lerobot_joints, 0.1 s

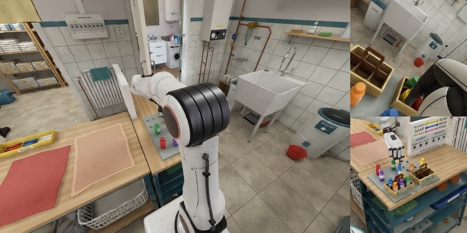R joints -1 10 102 -67 91 80, 568 -131 154, -1 -4 -100, -5 -100 4, 23, tips 21 35 176, 22 97 178, 9 62 101, -14 58 90, -31 56 82. Torso joints 474. Base. Camera 16 117 670, 67 -35 -65, -46 -89 0
{"j1.pos": -1.4, "j2.pos": 9.7, "j3.pos": 102.1, "j4.pos": -67.2, "j5.pos": 90.6, "j6.pos": 80.4, "grip.pos": 17, "thumb_x.pos": 21.1, "thumb_y.pos": 35.2, "thumb_z.pos": 176.4, "index_x.pos": 21.5, "index_y.pos": 97.5, "index_z.pos": 178.3, "middle_x.pos": 9.1, "middle_y.pos": 61.7, "middle_z.pos": 101.4, "ring_x.pos": -14.4, "ring_y.pos": 58.4, "ring_z.pos": 90.3, "little_x.pos": -30.6, "little_y.pos": 56.4, "little_z.pos": 81.9, "t1.pos": 474.2, "forward.pos": 0.0, "left.pos": 0.0, "turn_left.pos": 0.0}

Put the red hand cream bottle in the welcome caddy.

{"j1.pos": -6.0, "j2.pos": 3.4, "j3.pos": 110.3, "j4.pos": -65.5, "j5.pos": 91.2, "j6.pos": 83.2, "grip.pos": 17, "thumb_x.pos": 21.1, "thumb_y.pos": 35.4, "thumb_z.pos": 176.4, "index_x.pos": 20.8, "index_y.pos": 96.4, "index_z.pos": 178.6, "middle_x.pos": 9.1, "middle_y.pos": 61.7, "middle_z.pos": 104.3, "ring_x.pos": -14.4, "ring_y.pos": 58.4, "ring_z.pos": 92.6, "little_x.pos": -30.6, "little_y.pos": 56.5, "little_z.pos": 83.3, "t1.pos": 474.2, "forward.pos": 0.0, "left.pos": 0.0, "turn_left.pos": 0.0}
